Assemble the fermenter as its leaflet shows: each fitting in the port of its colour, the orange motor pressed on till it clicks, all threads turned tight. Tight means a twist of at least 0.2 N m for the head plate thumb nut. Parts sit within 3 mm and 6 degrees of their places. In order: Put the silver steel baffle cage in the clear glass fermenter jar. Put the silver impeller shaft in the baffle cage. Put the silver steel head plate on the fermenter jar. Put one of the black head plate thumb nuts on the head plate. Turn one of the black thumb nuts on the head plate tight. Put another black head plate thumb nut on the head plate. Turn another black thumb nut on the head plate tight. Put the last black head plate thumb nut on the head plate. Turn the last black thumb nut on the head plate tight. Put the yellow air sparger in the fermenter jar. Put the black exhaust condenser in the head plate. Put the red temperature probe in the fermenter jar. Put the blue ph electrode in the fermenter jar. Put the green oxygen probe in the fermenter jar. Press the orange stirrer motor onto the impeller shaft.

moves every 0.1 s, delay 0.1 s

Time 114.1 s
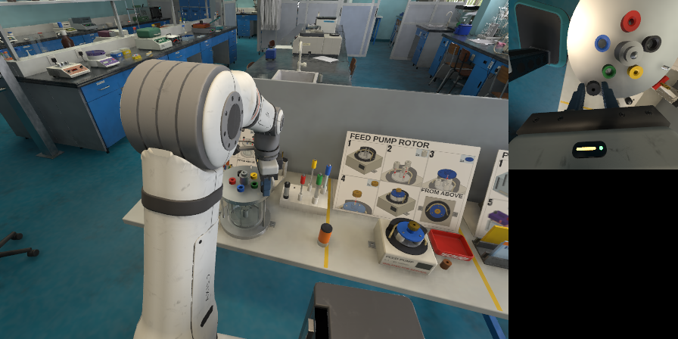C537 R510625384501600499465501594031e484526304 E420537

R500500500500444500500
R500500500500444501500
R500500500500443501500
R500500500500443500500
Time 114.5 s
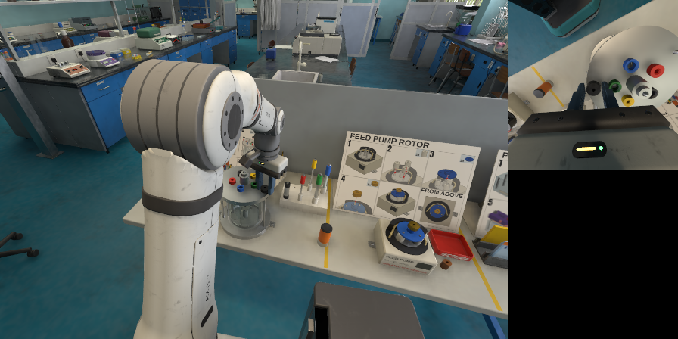C537 R510625384500600499408500538031e485526304 E420537

R500500500501443500500
R500500500500443500500
R500500500500443500500
R499500500500443500500
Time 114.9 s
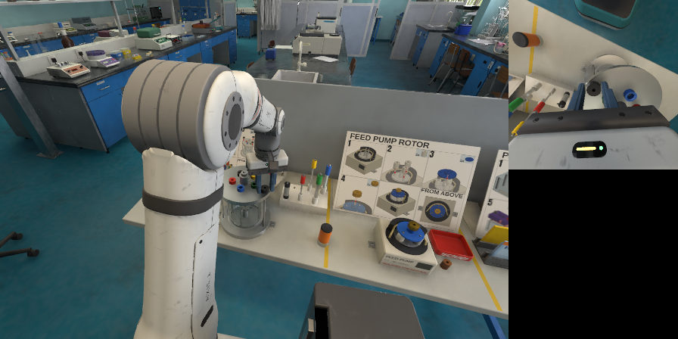C537 R510625384500600498409499458031e485526304 E420537

R499499500501443500500
R500499500501443500500
R500500500500444500500
R500500500500444500500
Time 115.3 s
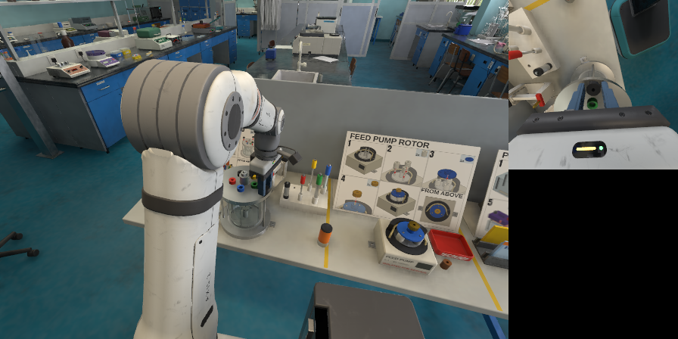C537 R510625384500600499469499405031e485526304 E420537

R500500500500443500500
R500500499501443500500
R500500500501443500500
R500500500500443500500
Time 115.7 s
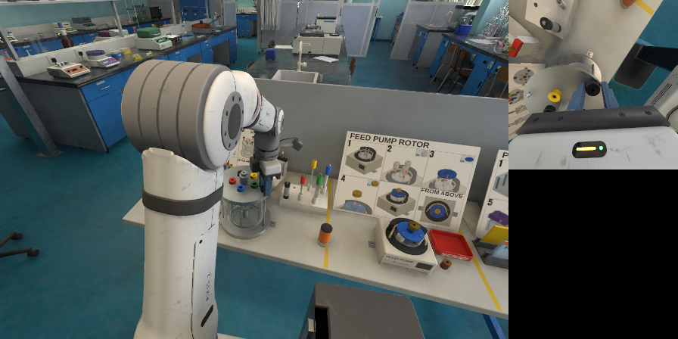C537 R510625384500600499548499412031e485526304 E420537

R500500500500447500500
R500500500500466500500
hold
hold
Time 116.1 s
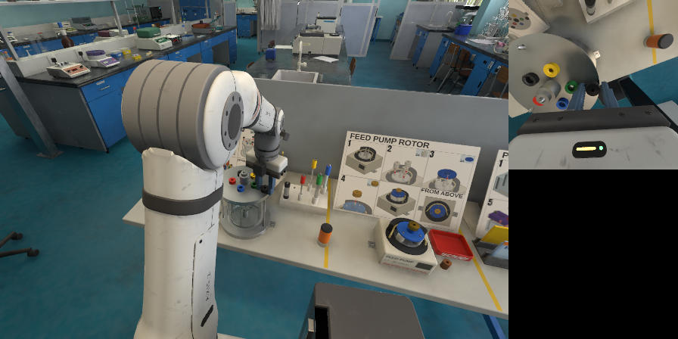C537 R510625384500600498585499447031e485526304 E420537

R500500500500500500483
hold
hold
hold
hold
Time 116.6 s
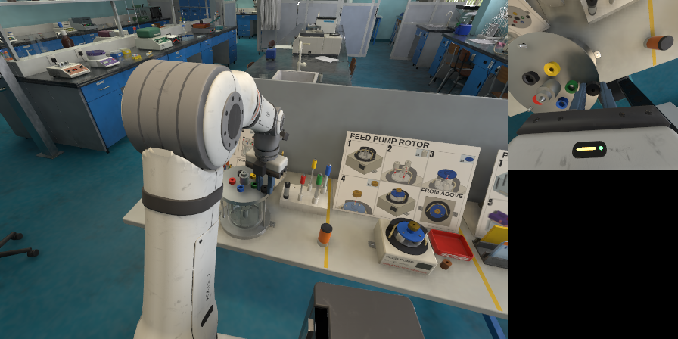C537 R510625384500600498585499447025e485526304 E420537

hold
R500499500500504500500
R500499500500523500500
R500499500500544500500
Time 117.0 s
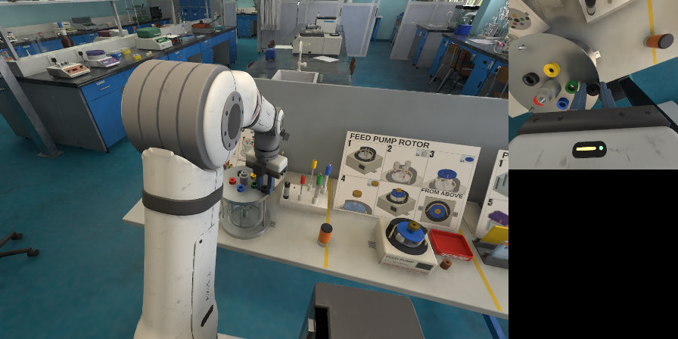C537 R510625384500600498577499437024e484526304 E420537

R500499500500555500500
R500499500500556500500
R500499500500556500500
R500499500500557500500
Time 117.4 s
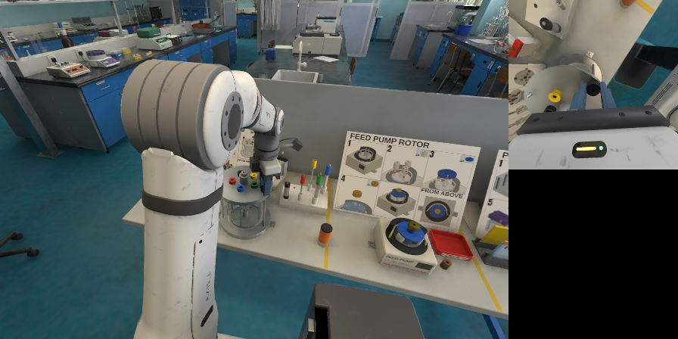C537 R510625384500600499509499400024e485526304 E420537

R500499500500557500500
R500499500499557500500
R500499500499557500500
R500499500499557500500
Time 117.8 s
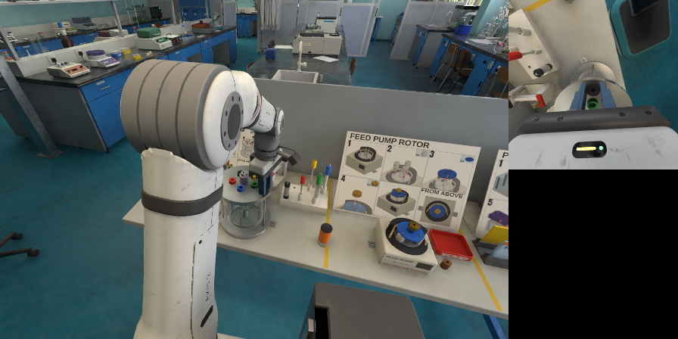C537 R510625384500600499433499426024e484526304 E420537

R500499500499557500500
R500499500500557500500
R500499500500557500500
R500499500500557500500
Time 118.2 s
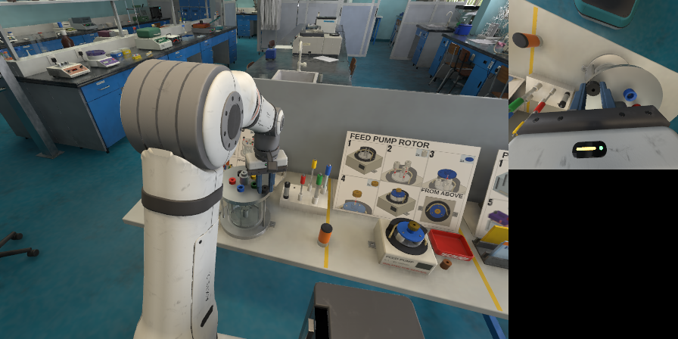C537 R510625384500600499400500499024e484526304 E420537

R500499500500557500500
R500499500500557500500
R500499500500557500500
R500499500500557500500
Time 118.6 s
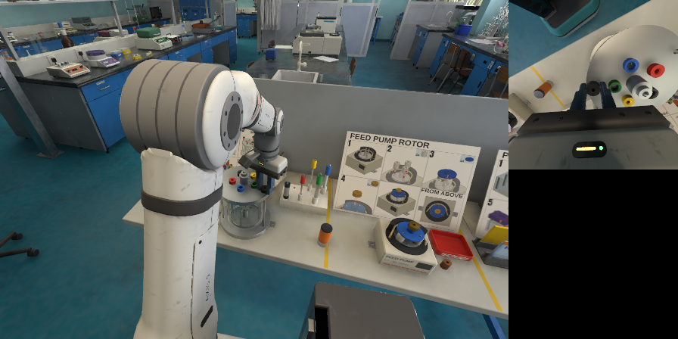C537 R510625384501600499431501573024e484526304 E420537

R500499500500557500500
R500499500500557500500
R500499500500557500500
R500499500500557500500
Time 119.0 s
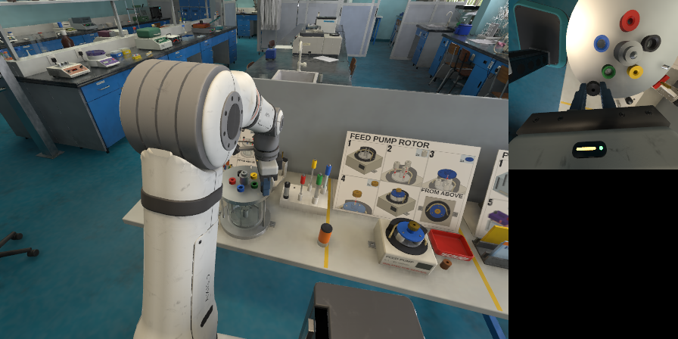C537 R510625384501600499507501600024e484526304 E420537

R500499500500557501500
R500499500500557501500
R500499500500557500500
R500499500499557500500
